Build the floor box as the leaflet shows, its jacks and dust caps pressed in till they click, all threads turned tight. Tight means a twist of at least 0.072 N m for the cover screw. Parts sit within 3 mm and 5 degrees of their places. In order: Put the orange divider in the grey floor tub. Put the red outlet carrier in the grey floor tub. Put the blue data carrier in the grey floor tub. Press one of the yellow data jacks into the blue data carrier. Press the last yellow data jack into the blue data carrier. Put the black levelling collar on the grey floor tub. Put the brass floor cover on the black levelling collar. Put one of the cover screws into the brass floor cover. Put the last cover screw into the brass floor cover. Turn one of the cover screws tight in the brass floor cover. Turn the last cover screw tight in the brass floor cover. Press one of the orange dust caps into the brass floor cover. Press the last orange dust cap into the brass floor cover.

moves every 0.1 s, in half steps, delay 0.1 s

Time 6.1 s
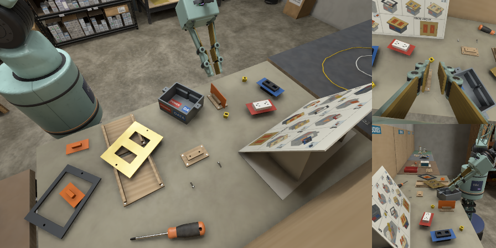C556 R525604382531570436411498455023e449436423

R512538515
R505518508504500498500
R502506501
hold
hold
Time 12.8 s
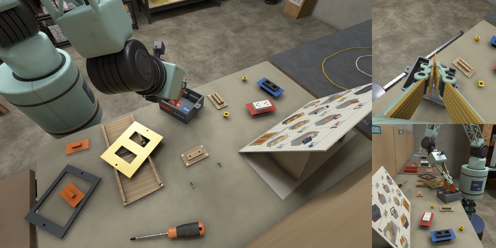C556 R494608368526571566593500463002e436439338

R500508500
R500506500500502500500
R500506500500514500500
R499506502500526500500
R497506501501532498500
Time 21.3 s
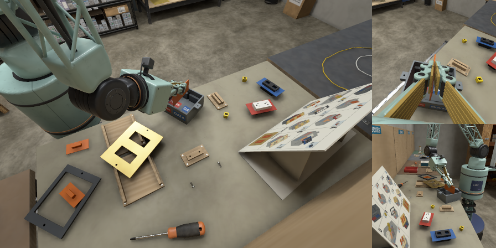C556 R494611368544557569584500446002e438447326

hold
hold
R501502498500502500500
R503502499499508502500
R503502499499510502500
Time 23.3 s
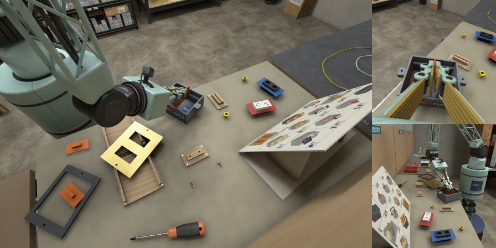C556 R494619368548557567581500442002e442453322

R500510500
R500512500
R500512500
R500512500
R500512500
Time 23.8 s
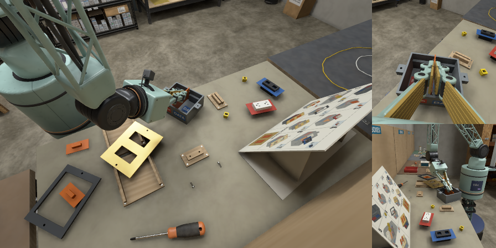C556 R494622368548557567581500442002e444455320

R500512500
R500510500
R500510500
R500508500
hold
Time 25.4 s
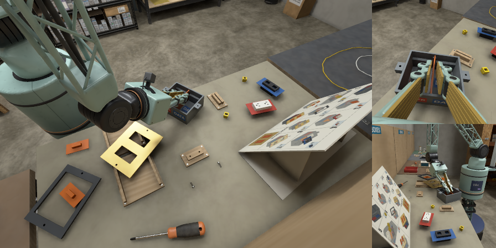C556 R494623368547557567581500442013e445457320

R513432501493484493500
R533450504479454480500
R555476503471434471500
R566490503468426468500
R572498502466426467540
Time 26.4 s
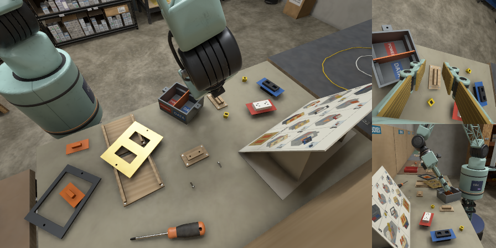C556 R520609369506578563581459543052e453448347

R572502505464426475500
R568502504463424477500
R566502503462424481500
R562502505461424483500
R558504505461422488500
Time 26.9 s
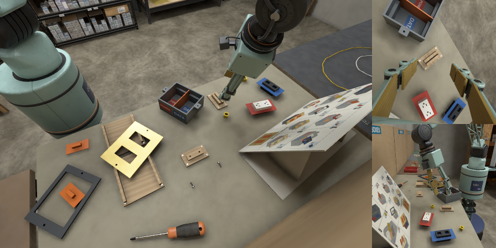C556 R538609369488594532521471593087e464451366

R550502507461422490500
R546502505461422495500
R541502506461422499500
R537502509460420504500
R532502508458420507500
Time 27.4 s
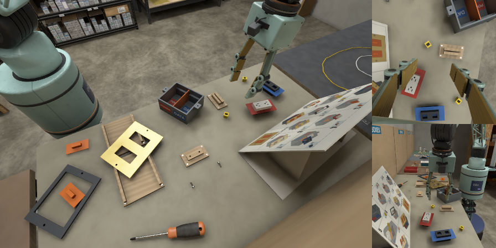C556 R552609370486598489450502587087e471454387

R528504508459422510500
R527506510458424514500
R530504509459422517500
R531506510458422519500
R535508508460428520500
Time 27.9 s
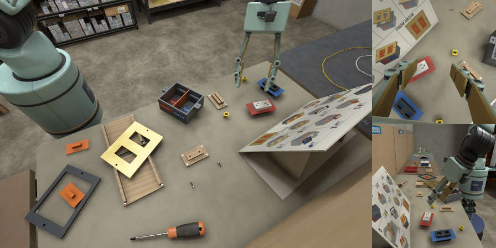C556 R562609372498587450405513527087e475458407

R542514507462436519500
R540518504471452513500
R527526502484474507500
R510528499
R501516498
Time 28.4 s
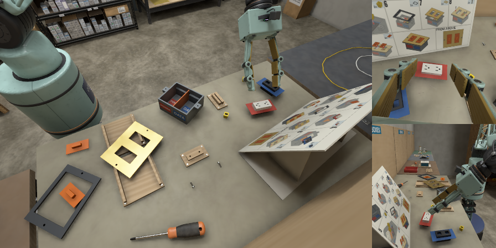C556 R572612373516571432403500477087e479465418

hold
hold
hold
hold
hold
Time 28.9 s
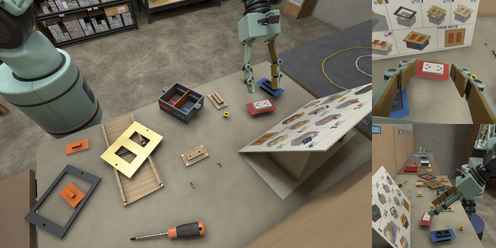C556 R573614373517571431403500476087e480467419

R498502499
hold
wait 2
R502508492
R504518482
R507530469
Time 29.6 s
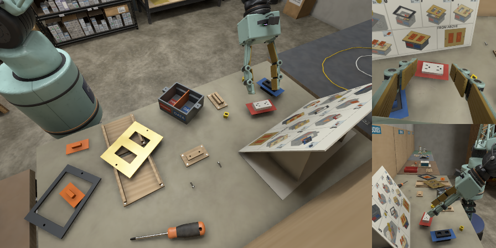C556 R573615372516571431403500476087e481467418

R510536464498498499500
R509536470
R504532482
R501524494
R501520498
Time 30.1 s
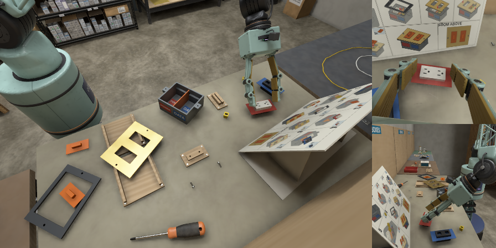C556 R574624365517570431403499476087e485473414

R500512500
hold
hold
R500500500500500500465
hold
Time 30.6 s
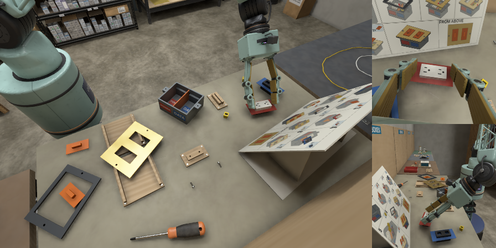C556 R574626365517570431403500476087e487475414

hold
hold
hold
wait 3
R499484502
R499466502
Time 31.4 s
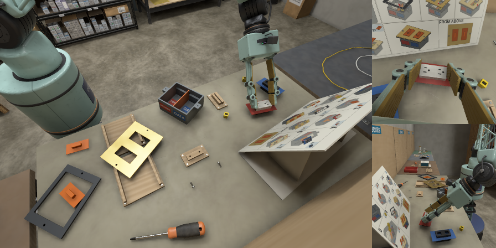C556 R575626365517570431403500476066e487475414

R499438502
R501424498
R500432500502502501500
R500454500
R501480498
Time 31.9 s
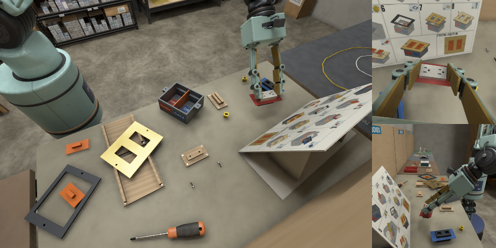C556 R574611365517571432403500475066e480465413

R501492498
hold
hold
hold
hold
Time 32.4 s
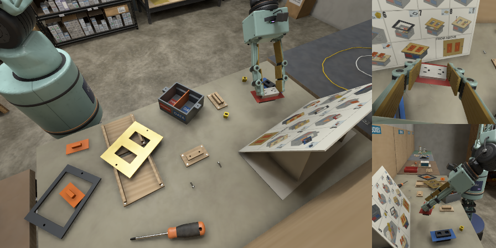C556 R574609365517571431403500476066e479464413

B498500500
B492500500
B483500500
B473500500
B464500500
B457500500
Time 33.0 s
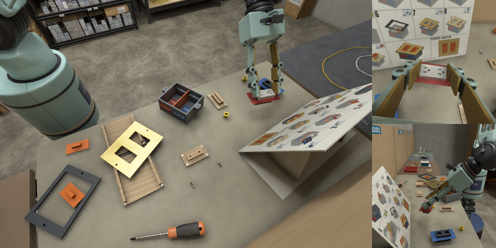C556 R569609362516571431403499476066e473464410

B450500500
B444500500
B440499500
B437499500
R500500500 B435500500
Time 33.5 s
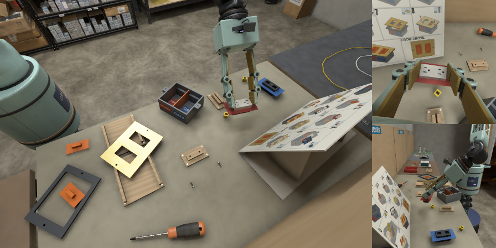C556 R547609351517571431403500476066e449464398

B434500500
B435500500
B437500499
B440500499
B443500500
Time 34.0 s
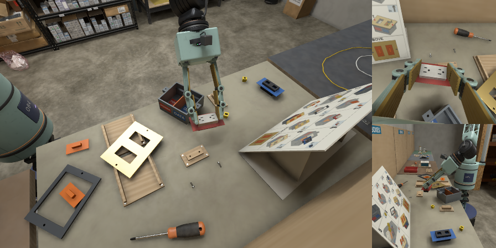C556 R513609333517571431403500476066e418464382

B449499500
B456499500
B464500500
B471501500
B480500500
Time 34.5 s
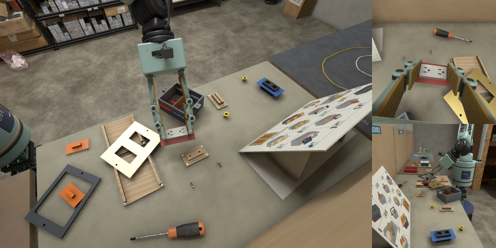C556 R490609321517571431403500476066e395464369

B490499500
hold
hold
hold
hold
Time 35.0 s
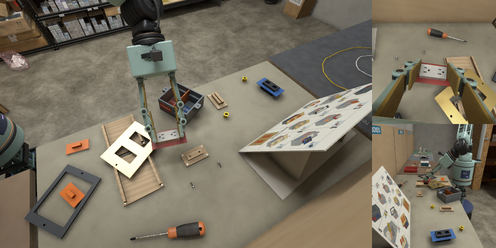C556 R486609318517571431403500476066e390464367

hold
R501488503
R500476512500496500500
R499476544500484500500
R500488577500472500500
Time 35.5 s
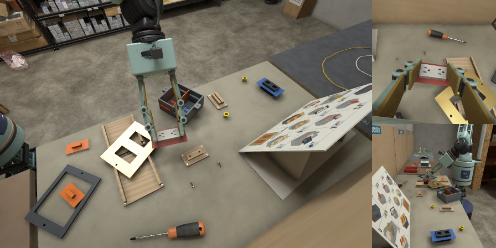C556 R486606319517571431403500475066e389462367

R500494603498464499500
R501498613500460500500
R500500618502458501500
R500500618503458502500
R500500618503458502500
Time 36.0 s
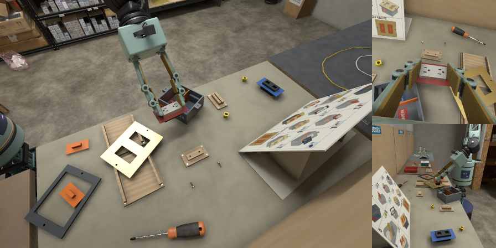C556 R486605345539569440416500445066e380455379

R501500613503460502500
R500502596502464501500
R501506575502472501500
R500516542504482500500
R501520514
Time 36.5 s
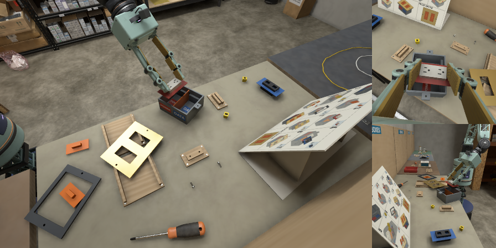C556 R486605373556570456439499421066e373450389

R501516498
R501506498
hold
hold
hold
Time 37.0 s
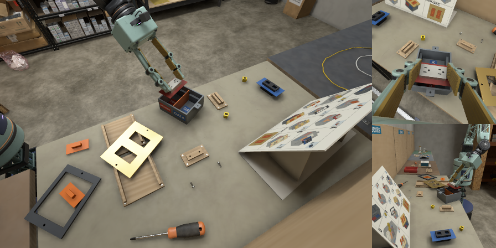C556 R486608375558571459441500419066e374451389

hold
R502500501
hold
R502498501
hold
hold
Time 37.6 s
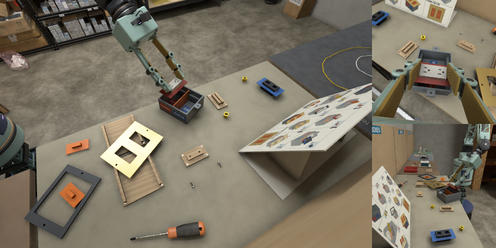C556 R487608375557571459441500419066e374451389

hold
R499502497
R499506497
R501508498498500499500
R501506498
R501506498
R499508497
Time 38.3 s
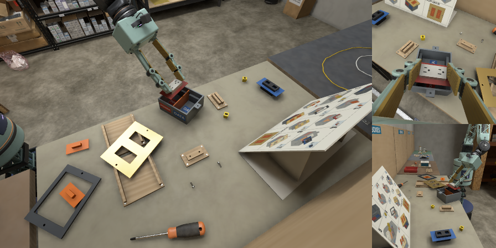C556 R487610374558570458441500419066e375452389

R500510500500498500500
R500512500
R500512500
R500512500
R500510500
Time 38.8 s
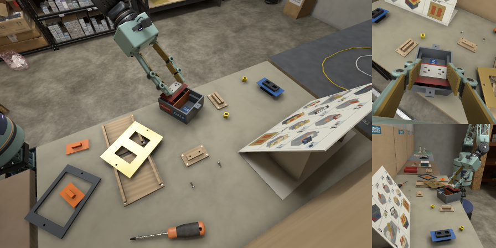C556 R487613374558570459442500418066e377454389

R500510500
R500512500
R500512500
R500510500
R500510500
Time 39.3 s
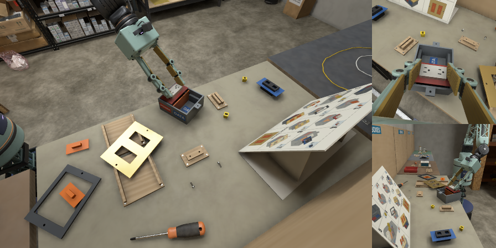C556 R487616374558570459442500418066e379456390

R499510502
R499510502
R497510501
R497510501
R500512500
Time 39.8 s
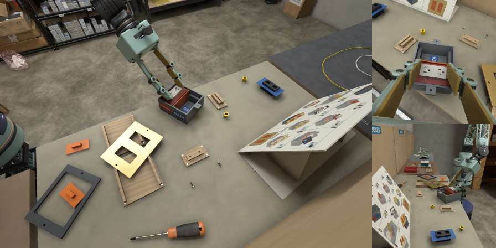C556 R487619374558570459442500419066e380458390

R500512500
R500512500
R500510500
R500510500
R500510500
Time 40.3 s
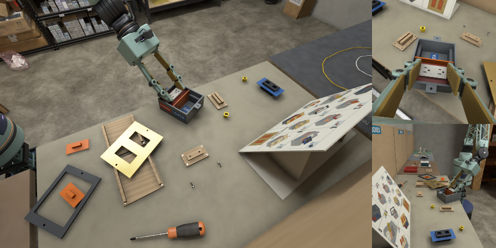C556 R487622374558570459442500418066e382460391

R500500500
hold
hold
hold
hold
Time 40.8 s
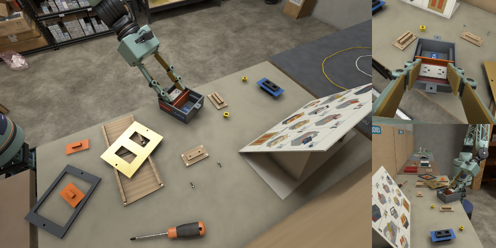C556 R487622374558570459442500418066e382460391

hold
R500500500500500500510
R502500501500500500508
hold
hold
hold
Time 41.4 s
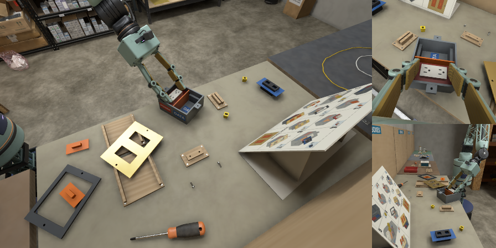C556 R487622374558570459442500418074e382460391

R500492500
R500480500
R504460500
R512446500502496501500
R542454505507488504500
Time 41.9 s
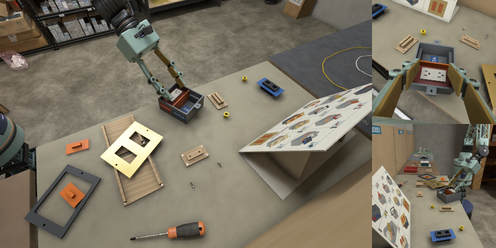C556 R487616375558570459442500418074e380458390

R581478510513476506500
R605500513513466506500
R609502513514462504513
R609498513513460501500
R613498511513458498500
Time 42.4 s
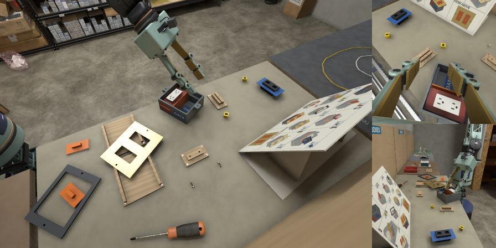C556 R510612377562576480464505407079e382457379

R614498514512456496500
R615496515510456495500
R624492515507454493500
R637488518506450490500
R643488520505448489500
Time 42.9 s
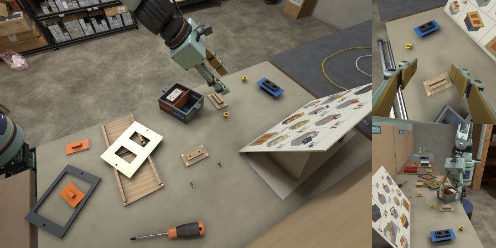C556 R535613380566575507497511401087e394469366

R644488518503446483500
R629494516501448479500
R616502513499452478500
R598508513500458477500
R587508511501464475500
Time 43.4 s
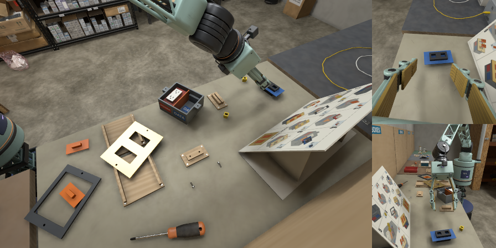C556 R571612384562569537546506411087e411497353

R566510510502474478500
R542518507502486485500
R523518505
hold
hold
